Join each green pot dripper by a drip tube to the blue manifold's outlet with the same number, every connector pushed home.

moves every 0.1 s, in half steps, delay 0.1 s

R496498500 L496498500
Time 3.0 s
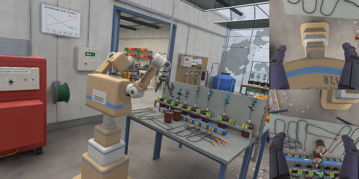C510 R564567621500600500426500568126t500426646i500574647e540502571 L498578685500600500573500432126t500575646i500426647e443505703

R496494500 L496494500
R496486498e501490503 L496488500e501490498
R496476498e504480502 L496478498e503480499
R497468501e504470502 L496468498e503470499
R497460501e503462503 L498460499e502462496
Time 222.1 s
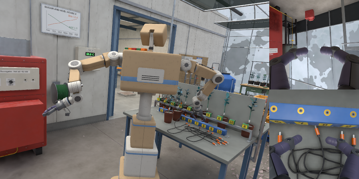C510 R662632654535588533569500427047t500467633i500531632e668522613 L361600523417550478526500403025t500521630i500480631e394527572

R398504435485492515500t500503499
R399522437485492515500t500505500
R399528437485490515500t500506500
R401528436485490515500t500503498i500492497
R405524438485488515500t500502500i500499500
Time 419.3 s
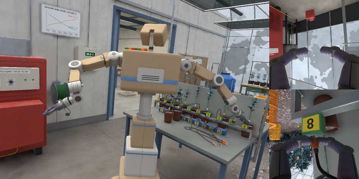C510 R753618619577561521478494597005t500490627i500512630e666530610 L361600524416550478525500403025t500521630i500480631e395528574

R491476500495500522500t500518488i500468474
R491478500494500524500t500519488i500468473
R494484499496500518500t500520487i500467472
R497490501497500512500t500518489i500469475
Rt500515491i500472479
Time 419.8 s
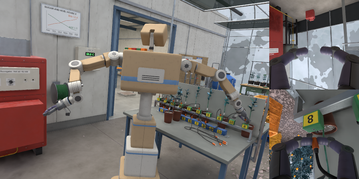C510 R751614618565573519479494598005t500490627i500512630e669520610 L361600524416550478525500403025t500521630i500480631e394527574

R499496502t500512493i500476484
R497496501t500509496i500481489
hold
Ri500481488
R495496502499498502500
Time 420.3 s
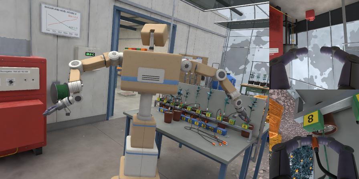C510 R751614618564574518479494598006t500489628i500512632e670519611 L361600524416550478525500403025t500521630i500480631e394527574

R480490504497488512500
R464482506493476525500
R447476507487462534500t500511494i500479485
R431472507482452540500t500513492i500476482
R428472505478448540500t500515490i500473479
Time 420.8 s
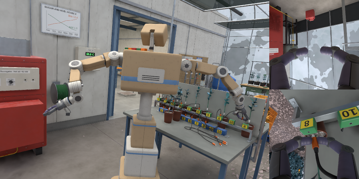C510 R742611619544586524459496591006t500489628i500512632e671513610 L361600524416550478525500403025t500521630i500480631e394527574

R433474503476444535500t500517489i500470476
R437480498475440531500t500519487i500468472
R443486494475440526500t500521485i500466469
R450492489474438519500
R456498485474436515500
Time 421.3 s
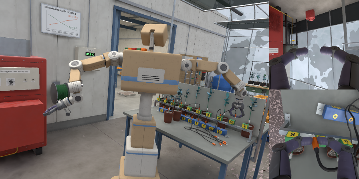C510 R725606618508599515419497559005t500490628i500512631e671505610 L361600524416550478525500403025t500521630i500480631e394527574

R462502481475434513500t500519486i500467471
R470508480474436508500t500517489i500469475
R476514476474434504500t500515490i500472478
R481518474476434500500
R487524475477436498500t500517488i500469474
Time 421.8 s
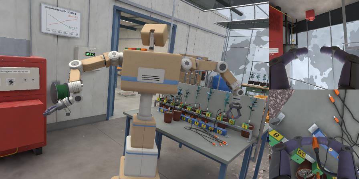C510 R717610611498600492400498502006t500490628i500512632e671502615 L361600524416550478525500403025t500521630i500480631e394527574

R492530474476436496500t500516490i500472478
R494538473475436491500t500515490
R499544473475434487500t500512493i500476483
R504550476475438482500t500513492i500474481
R507560475475438478500t500512493i500477484
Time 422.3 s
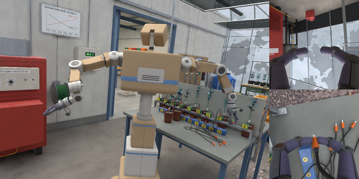C510 R716620603516595473416499445006t500490628i500512632e670507616 L361600524417550478525500403025t500521630i500480631e394527574

R510568474473440473500t500514491i500474481
R511572476473446466500t500516489i500472477
R509578480473450457500t500518487i500469474
R506580483476456452500t500520486i500467471
R499566487479468453500t500520485i500466469
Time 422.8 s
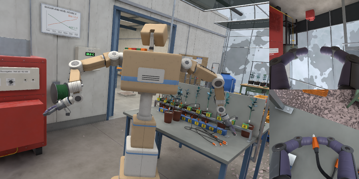C510 R720639596557576469453499412006t500490628i500512632e666530605 L361600524417551478525500403025t500521630i500480631e394527574

R495550491485478460500
R496536500494488475500
R497528507
R499520508
R501512507503498499500t500519486i500467471
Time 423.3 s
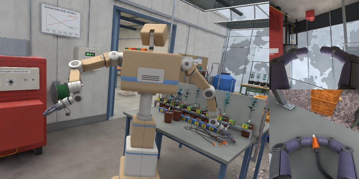C510 R720651594577558471465500406005t500490628i500512631e653553603 L361600524417551478525500403025t500521630i500480631e394527574

R500504504t500516490i500471477
Rt500513492i500475482
Rt500509495i500480487
hold
R499498502500498500500
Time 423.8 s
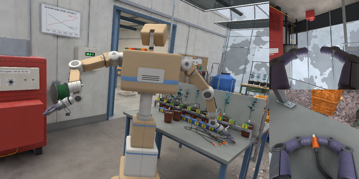C510 R720652594577558472466501406006t500489628i500512632e651555604 L361600524417551478525500403025t500521630i500480631e394527574

R499498502500486500500
R500498500500472500500
R500498500500466500500
R500498500500464500500t500511494i500479486
R499498502500466500500i500480486
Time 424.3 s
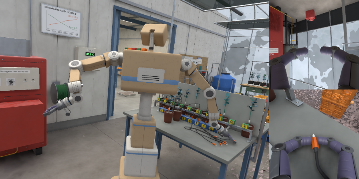C510 R720652594581558489486500401006t500489629i500512632e652554601 L361600524417551478525500403025t500521630i500480631e394527574

R500498500500466500500t500510494i500481487
R500498500503466499500
R499498502503468499500t500511494i500479486
R497498503500480500500t500514492i500476483
Rt500513492
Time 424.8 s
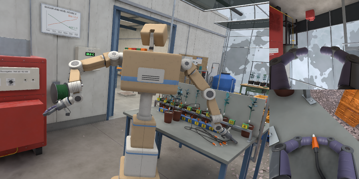C510 R720652595581558513515501401006t500489629i500512632e648556595 L361600524417551478525500403025t500521630i500480631e394527574

R501498503500498500500t500510494i500481487
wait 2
Rt500508496i500485491
Rt500503499i500494498
Rt500499500i500501500
Rt500497500i500502500
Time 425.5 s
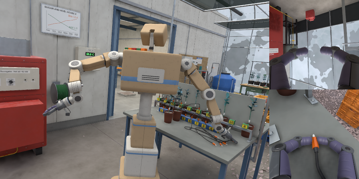C510 R720652595580558515517501402007t500489629i500512632e647557594 L361600524417551478525500403025t500521630i500480631e394527574

Rt500495500i500504499
Rt500494500i500505498
Ri500504498
Rt500499501i500501499
hold
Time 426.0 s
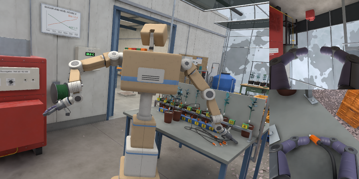C510 R720652595580558515517501401019t500482629i500518631e647557594 L361600524417551478525500403025t500521630i500480631e394527574

hold
hold
R494498499
R488498497
R488500497
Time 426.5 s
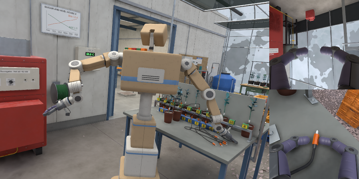C510 R720652595580558515517501401018t500482630i500517631e647557594 L361600524417551478525500403025t500521630i500480631e394527574

R488500497
hold
R497498501
hold
hold
hold
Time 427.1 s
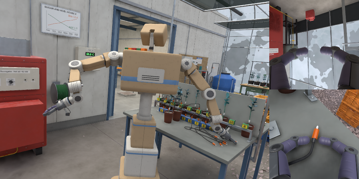C510 R717652594580558515517501401018t500482630i500517631e648556593 L361600524417551478525500403025t500521630i500480631e394527574

hold
hold
R501498503
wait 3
R506498501500506500500
R511496500500514500500
R514498504498516499500
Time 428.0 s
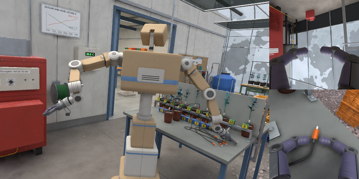C510 R718652594581558513516501401018t500482630i500517631e648556594 L361600524417551478525500403025t500521630i500480631e394527574

R512502503498516499500
R506502501500510500500
hold
hold
R499500502t500505500i500495500
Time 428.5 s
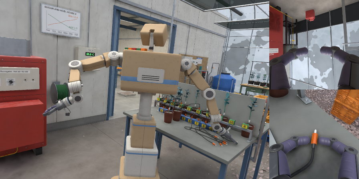C510 R721652594582557505505501400018t500483630i500517631e649556596 L361600524417551478525500403025t500521630i500480631e394527574

hold
Rt500505500i500495500
Rt500501500i500495500
Rt500506495i500487492
Rt500515489i500476482
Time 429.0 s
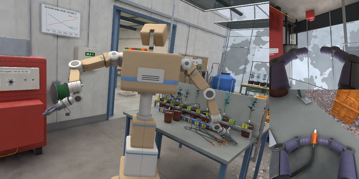C510 R720652594582557505505501400010t500487630i500513631e649556596 L361600524417551478525500403025t500521630i500480631e394527574

Rt500521483i500469472
R501492503t500517488i500473478
R504484502i500473479
R508470501t500514491i500476483
R507464503t500511494i500481488
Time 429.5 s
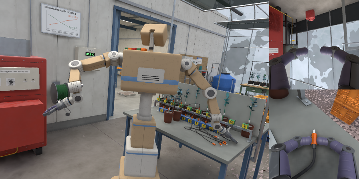C510 R721651594582558505505501400008t500488629i500512630e651554596 L361600524417551478525500403025t500521630i500480631e394527574

R505474502
Ri500482488
Rt500510494i500483489
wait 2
R501498503
R501496503499502502500
R502480501501510513500
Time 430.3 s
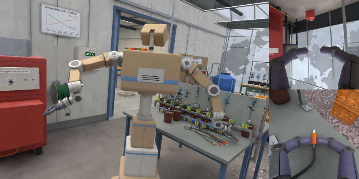C510 R722646594582557505505501400008t500488629i500512630e655548596 L361600524417551478525500403025t500521630i500480631e394527574

R501462503501518527500
R499456506502530540500t500512493i500480486
R498456510504540550500t500514491i500476483
R494456513508546552500t500516489i500474480
R492456514512552547500t500518487i500471476
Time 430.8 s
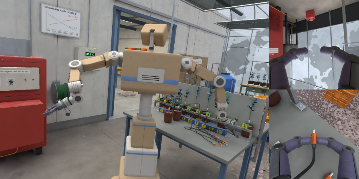C510 R722639594562578491484502401007t500488629i500512630e667528603 L361600524416550478525500403025t500521630i500480631e394527574

R489454515514556541500t500520485i500469473
R489452519517560536500t500521484i500468471
R488454523517562530500
R489456526518566523500
R494460528518566519500
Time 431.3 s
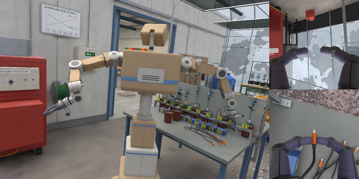C510 R718628599523596482436501423007t500488629i500512630e670513611 L361600524416550478525500403025t500521630i500480631e394527574

R500464530519566515500
R503468532519566511500t500519486i500469473
R507472534518566508500t500516488i500472478
R512478536519566506500t500513491i500477483
R516480538521568503500t500510494i500482488
